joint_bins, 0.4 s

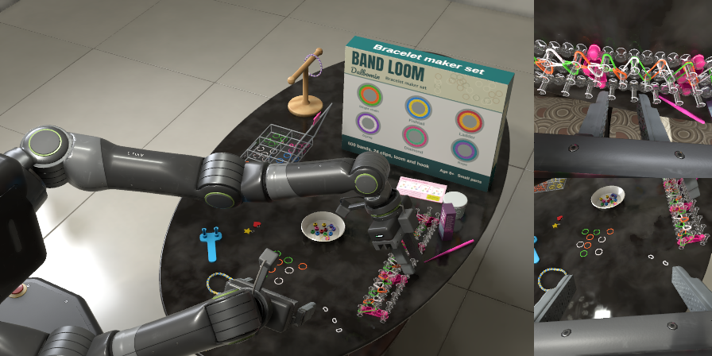R joints 80 -9 42 58 -90 129, 644 180 114, -8 79 -61, 100 5 -6, 110. L joints 75 34 27 26 -78 -14, 796 444 33, 48 0 -88, -1 100 0, 32. Torso joints 183. Camera 1094 -612 1123, -39 67 -63, 87 48 -3

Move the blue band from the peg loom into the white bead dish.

128 128 128 128 128 128 255 128 128 128 128 128 128 109 128
